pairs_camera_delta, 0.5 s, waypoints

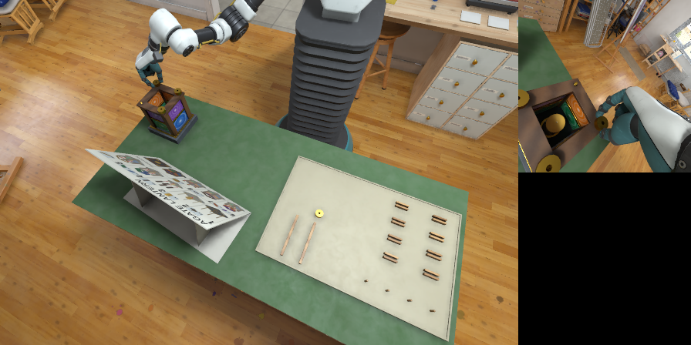R -377 -332 931, 4 45 89, -100 6 2, 3, tips 5 34 125, 26 61 126, 7 44 69, -10 42 61, -22 41 55. Base. Camera 823, -4 -47 -88

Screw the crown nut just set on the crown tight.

position x=+0 y=+0 z=+1 rotation rx=+0.1 ry=+0.1 rz=+0.0 grip=-3 thumb thumb_x=+15 thumb_y=+11 thumb_z=-4 index index_x=-9 index_y=-10 index_z=-4 middle middle_x=+0 middle_y=+0 middle_z=-1 ring ring_x=+0 ring_y=+0 ring_z=-1 little little_x=+1 little_y=+0 little_z=+0 | base forward=+0 left=+0 turn_left=+0.0
